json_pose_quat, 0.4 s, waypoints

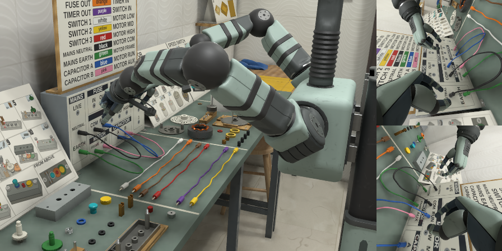R 601 -9 176, 48 -10 -87, 47 87 16, 10, tips 13 23 105, 13 55 105, 5 36 59, -8 34 54. L 603 173 182, 54 12 -84, -47 87 -18, 11, tips 13 -23 104, 12 -57 106, 6 -37 60, -8 -34 54. Base. Camera -43 1190 566, 34 -88 -32, -93 -37 3
{"right": {"position": [0.601, -0.009, 0.176], "rotation": [0.251, 0.254, 0.934, 0.016], "gripper": 0.010, "thumb": [0.013, 0.023, 0.105], "index": [0.013, 0.055, 0.105], "middle": [0.005, 0.036, 0.059], "ring": [-0.008, 0.034, 0.054]}, "left": {"position": [0.603, 0.173, 0.182], "rotation": [0.287, -0.258, 0.922, -0.018], "gripper": 0.011, "thumb": [0.013, -0.023, 0.104], "index": [0.012, -0.057, 0.106], "middle": [0.006, -0.037, 0.060], "ring": [-0.008, -0.034, 0.054]}, "base": [0.000, 0.000, 0.000]}

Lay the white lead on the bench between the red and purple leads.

{"right": {"position": [0.555, -0.087, 0.177], "rotation": [0.246, 0.462, 0.847, -0.094], "middle": [0.005, 0.036, 0.061], "ring": [-0.008, 0.033, 0.055]}, "left": {"position": [0.555, 0.185, 0.184], "rotation": [0.267, -0.462, 0.840, 0.094], "thumb": [0.013, -0.023, 0.105], "index": [0.012, -0.055, 0.106], "middle": [0.006, -0.037, 0.061], "ring": [-0.008, -0.034, 0.056]}}
